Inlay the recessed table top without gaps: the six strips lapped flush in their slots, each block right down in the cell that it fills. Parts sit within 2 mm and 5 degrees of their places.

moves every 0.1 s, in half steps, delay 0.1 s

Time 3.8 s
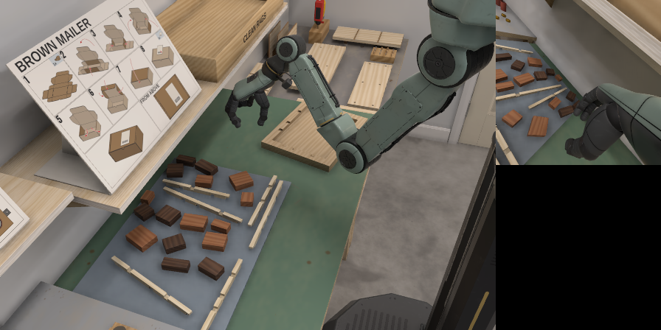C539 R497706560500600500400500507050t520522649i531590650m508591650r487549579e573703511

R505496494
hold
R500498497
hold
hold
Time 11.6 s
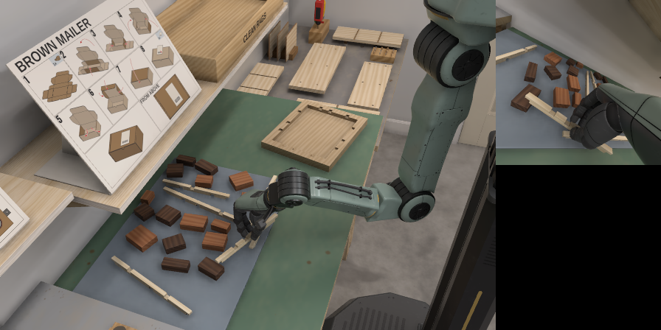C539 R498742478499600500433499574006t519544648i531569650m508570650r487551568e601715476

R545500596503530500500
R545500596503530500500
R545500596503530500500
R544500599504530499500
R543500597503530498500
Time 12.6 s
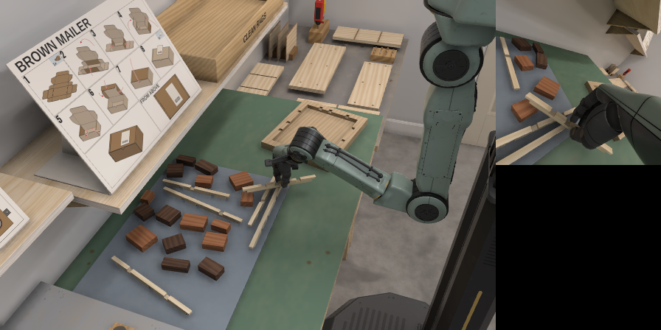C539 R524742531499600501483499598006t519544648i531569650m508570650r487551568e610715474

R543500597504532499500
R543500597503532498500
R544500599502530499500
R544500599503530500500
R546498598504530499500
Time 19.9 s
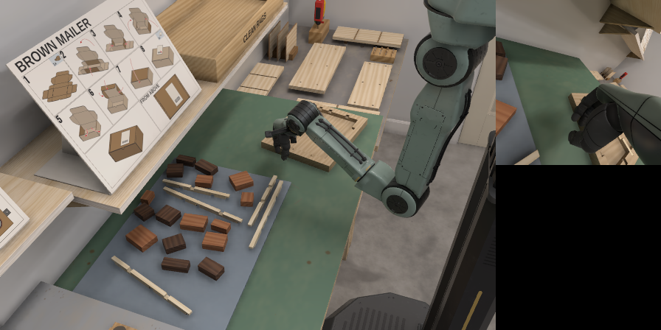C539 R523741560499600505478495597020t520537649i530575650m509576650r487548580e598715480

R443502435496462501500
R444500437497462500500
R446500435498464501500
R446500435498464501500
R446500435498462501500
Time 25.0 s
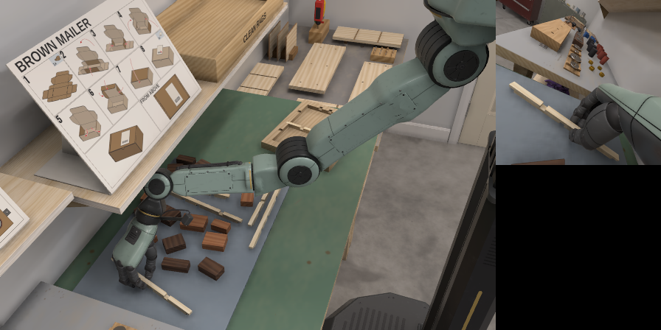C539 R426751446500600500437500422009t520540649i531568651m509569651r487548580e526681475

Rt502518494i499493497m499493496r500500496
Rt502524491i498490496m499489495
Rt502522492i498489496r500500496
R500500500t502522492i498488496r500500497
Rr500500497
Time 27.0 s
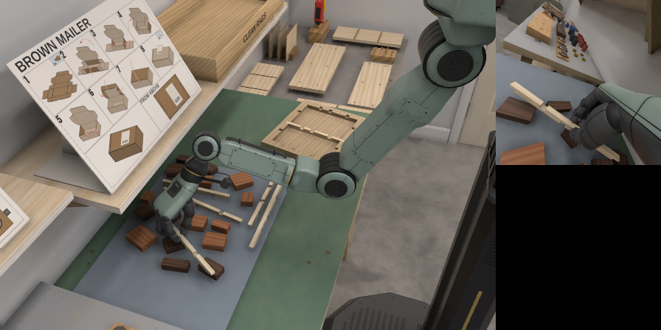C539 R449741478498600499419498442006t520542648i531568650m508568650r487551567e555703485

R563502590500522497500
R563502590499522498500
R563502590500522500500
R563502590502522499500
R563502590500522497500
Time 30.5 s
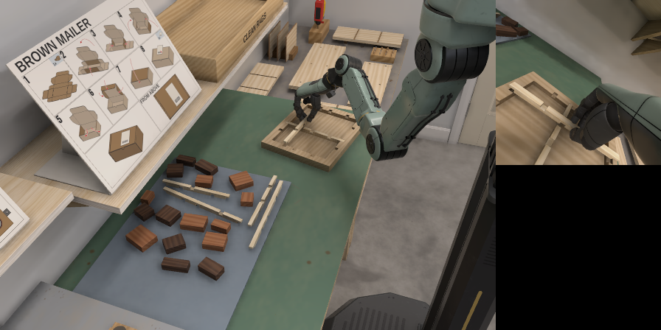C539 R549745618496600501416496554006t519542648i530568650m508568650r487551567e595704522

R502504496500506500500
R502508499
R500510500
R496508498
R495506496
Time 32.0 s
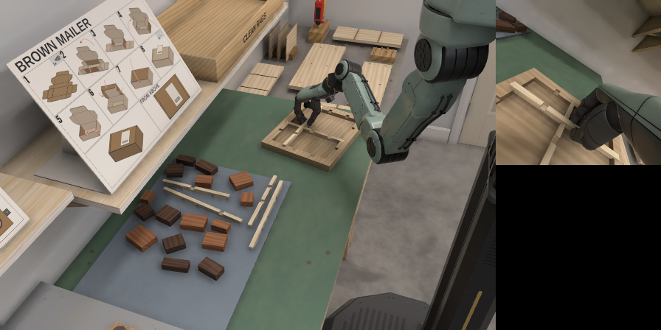C539 R550749617496600501417496556006t519543648i530568650m508568650r487551567e595705520

R497502502
hold
R497500500
R499500498
R500502497
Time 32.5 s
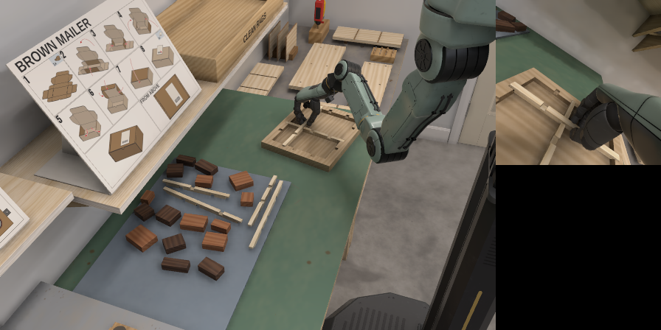C539 R549749618496600501417496556006t519542648i530568650m508568650r487551567e595705520

R502502496
R502502499
R500504500
hold
hold
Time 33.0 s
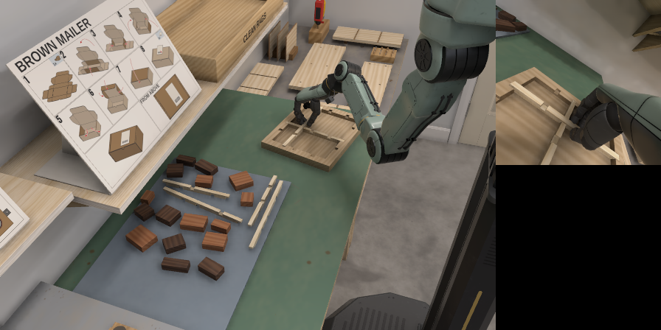C539 R549750617496600501417496556006t519543648i530568650m508568650r487551567e595705520

hold
Rt501511497i499494498m500495498
Rt500501500i500499500m500499500
Rt500499500i500501500m500501500
hold
Rt500500499i500501499m500501499
Rt500499500i500501500m500501500
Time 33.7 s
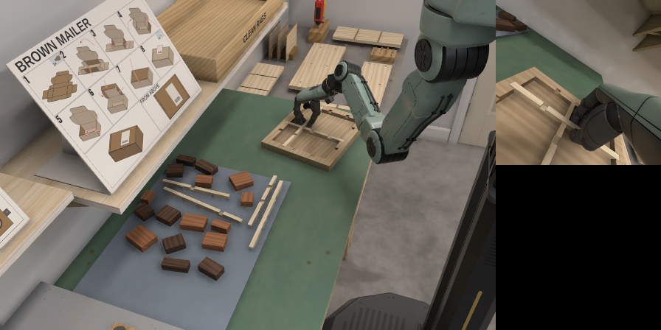C539 R549750617496600501417496556010t519540649i530570650m508570650r487551567e595705520

Rt500496500i500504500m500504500
hold
Rt500498500i500503500m500504500r500499504
Rt501500500m500502500r500497507
R500494500r500497508
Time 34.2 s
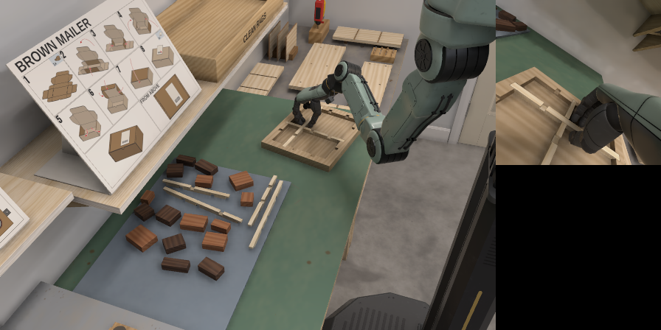C539 R549750617496600501417496556018t519537648i530574650m508574650r487550570e595705520

R500482500i501501500r500499507
R498470494t500497500i501504500m500503500r500500505
R493460487t500495500i500506500m500505500
R485466469500498500500r500500502
R475480444500496500500i500502500
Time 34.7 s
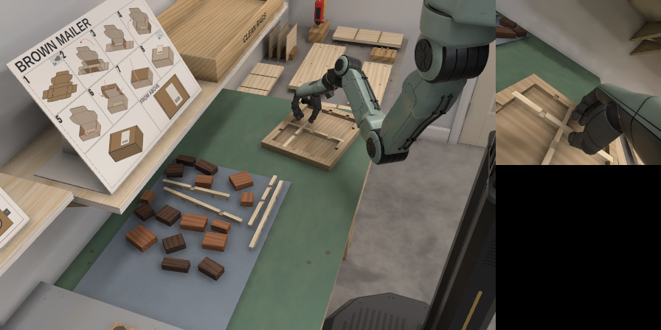C539 R548743615496600501417496556026t519533649i531579650m508579650r487548579e594705520

R465494424499494498500
R460498413499494498500
R458500407499494498500
R456502406499494498500
R456502406497494500500
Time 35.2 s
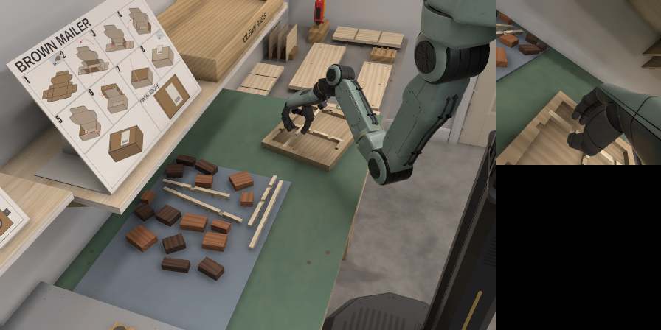C539 R538741593498600502414497551028t519532648i531580650m508580650r487548580e594711505

R456500406497492500500
R456500406497492500500
R456500406498494501500
R456500406500494500500
R456500406499492498500
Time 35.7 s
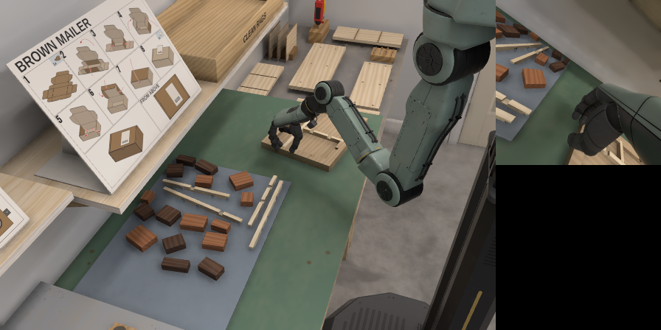C539 R526741567498600501411498546028t519532648i531580650m508580650r487548580e596714489

R455500407497492500500
R455502407497494500500
R457500410498494501500
R461500415498494501500
R467502423497494500500
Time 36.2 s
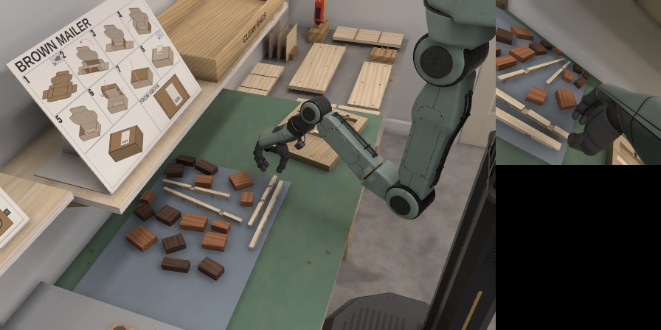C539 R514741541499600501409499541028t519532648i531580650m508580650r487548580e601715478

R471504437
R477508455498496501500
R486512471
R494510485
hold
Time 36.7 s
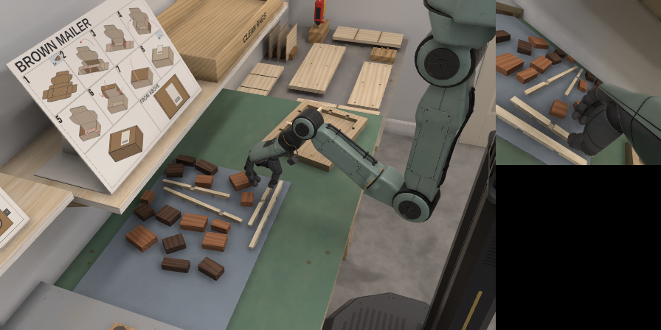C539 R508743528500600500407500538028t519532648i531580650m508580650r487548580e604715475

hold
hold
R498516501
R498528501
R498526501
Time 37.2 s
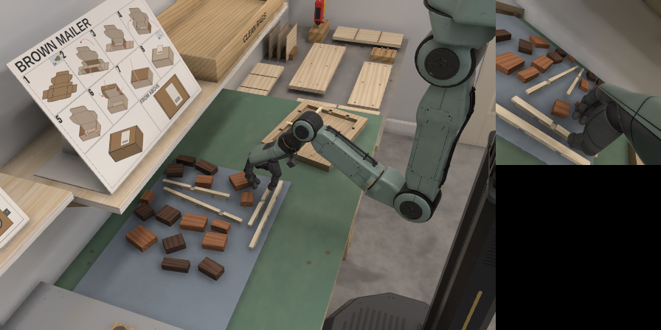C539 R507746528500600500407500538028t519532648i531580650m508580650r487548580e605715475

R500518500502500499500
R508510497
R514504495
R515500494
R514498495t500502500i500498500m500497500
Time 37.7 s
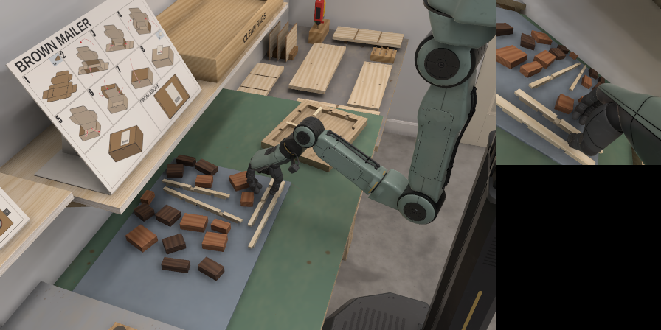C539 R509749527500600500407500538028t519532648i531580650m508580650r487548580e607715474

Rt500501500i500499500m500499500
R497500500t500506499i500497499m500497499r500500499
R494502502t501514497i499493498m500494497r500500496
R494502502t502519494i499490497m500491496
R496508501t500497501i500500501m500500501r500500502
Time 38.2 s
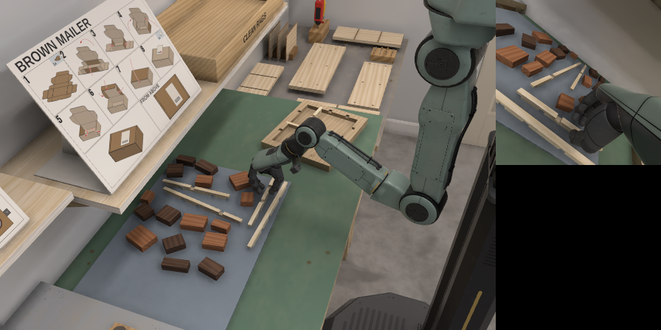C539 R510749527500600500407500538011t520543647i530574649m508574648r487548577e608715473

R498512501t499494502i500504501m500502501r500500503
R502512499t500499501i500501500m500499500r500501499
Rt500507498i500495498m500495498r500500496
Rt501513496i499492498m500493498
Rt501511497m500494498r500500497
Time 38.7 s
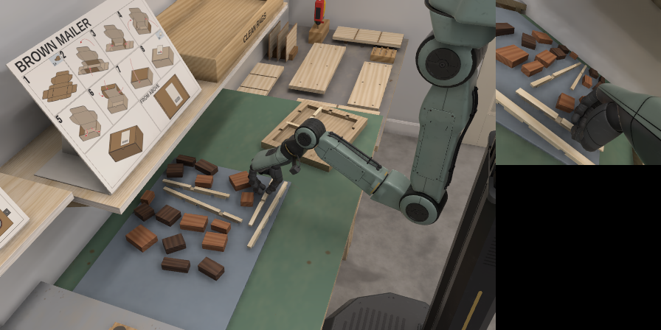C539 R509750527500600500407500538001t521550644i530571648m508570647r487549576e608715473

Rr500500497
Rt501506498m500497499r500500497
Rt500503500i500498500m500497500r500501497
Rt500498501i501501501m500500501
Rt499494503i501503502m500502502r500501499
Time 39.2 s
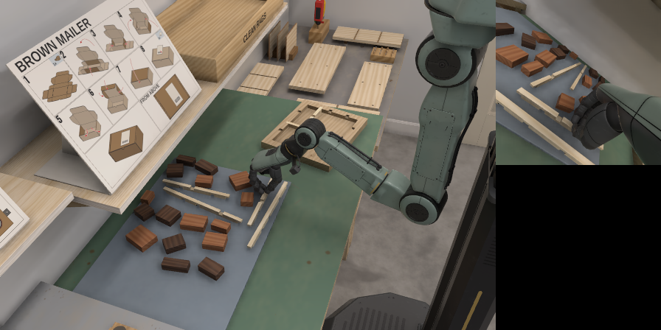C539 R509750527500600501407500538000t521551645i529568648m508568647r487549571e608715473

Rt499495502i501502501m500501501r500500502
R501504502r500500503
R501494502t500497502i500499500m500499500
R500488500t499497502r500500502
Rt499495501i500502500m500503500r500499503
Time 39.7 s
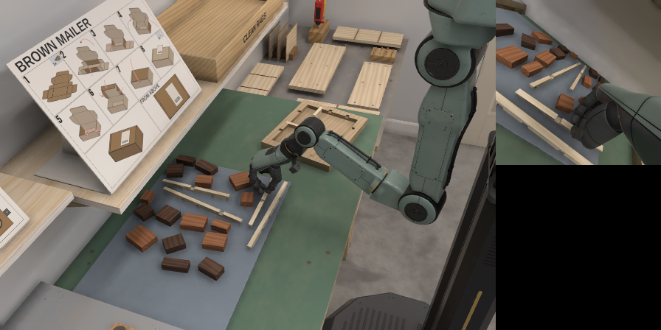C539 R509749527500600500407500538002t520548647i530570649m508569649r487550574e607715473

Rt499491501i500505501m500506501r500499505
Rt500490501i500506501m500506501r500499505
hold
hold
R500494500
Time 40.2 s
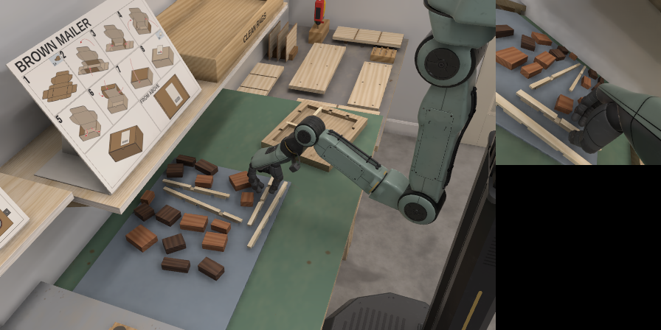C539 R509748527500600500407500538019t520537648i530576650m508575650r487548580e607715473

R500486500
R500480500
R500480500
R500486500
hold
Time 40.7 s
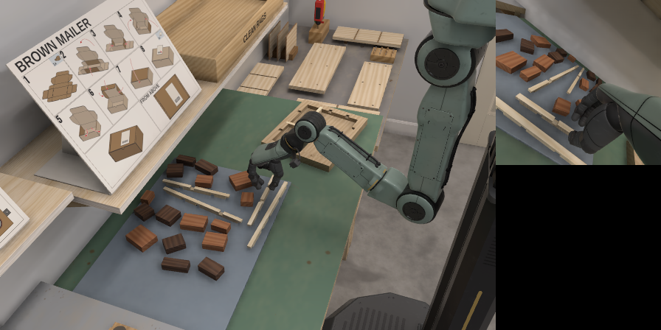C539 R509744527500600500407500538020t520536648i530576650m508575650r487548580e606715474

hold
hold
R499514506498498501500
R500528510498496501500
R500530507
R501524502
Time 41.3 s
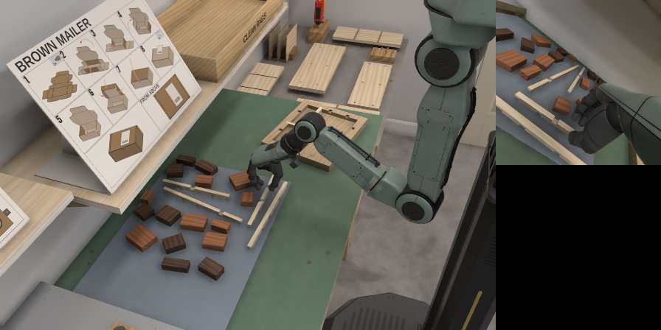C539 R509747528500600500407500536020t520536648i530576650m508575650r487548580e606715474

R500516500
R500512500
hold
R500502500
hold
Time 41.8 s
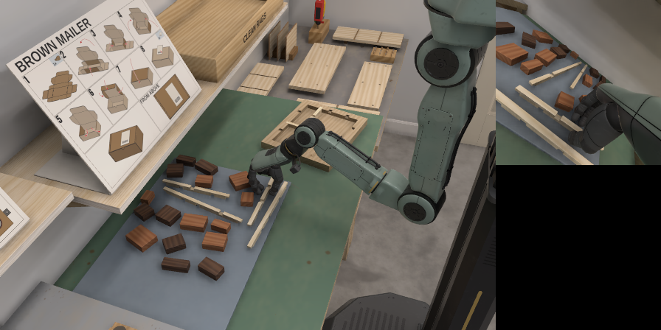C539 R509751528500600500407500536020t520536648i530576650m508575650r487548580e607715473

Rt500503500i500496500m500497500
Rt500505500i500495500m500495500
Ri500494500m500495500
Rt500504500i500494500m500495500
Rt500503500i500494500m500495500
Ri500498499m500499499
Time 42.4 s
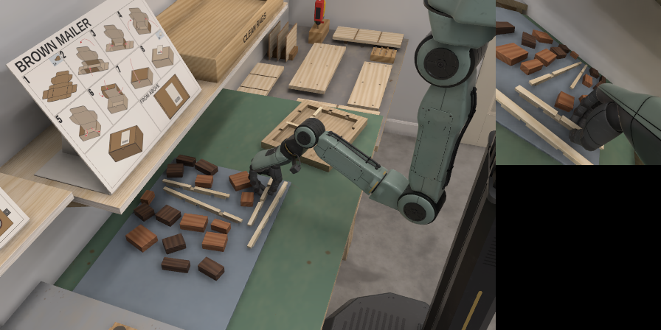C539 R509751528500600500407500536010t520541649i531570650m508570650r487548580e607715473

Rt501512496i499495497m500496497r500501497
Rt502520493i498492496m499492496r500500496
Rt502522492i498490496m499490496
Ri498488496r500500497
Rm499490495r500500497
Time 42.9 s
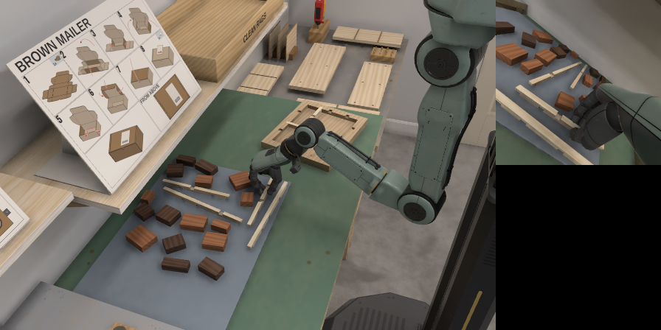C539 R509751528500600500407500536006t520543648i531569650m508569649r487548576e607715473

Rr500500497
Rr500501497
R500494500r500501497
R500482500
R501468502500502500500r500501497
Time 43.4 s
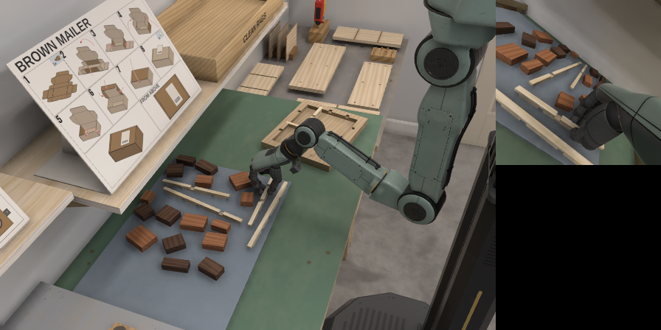C539 R509751528500600500407500536006t520543648i531568650m508568649r487549571e607715474

R504458505500504500500
R509462513500512500500
R519476526499522498500r500502499
R527490534499530498500
R531496539500534500500
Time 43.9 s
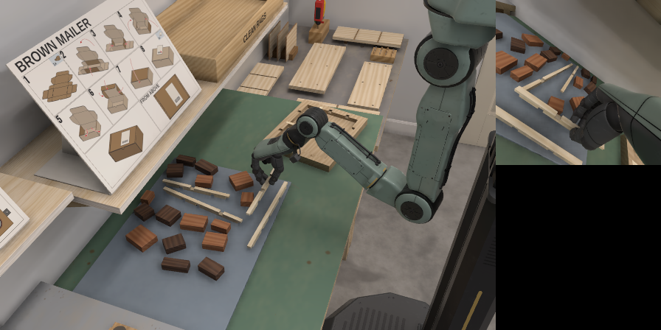C539 R511742531500600499411500545006t520543648i531568650m508568649r487551568e605715474

R532500541500536500500
R533500543502536499500
R533500543502536499500
R533500543503538500500
R533500543503538500500
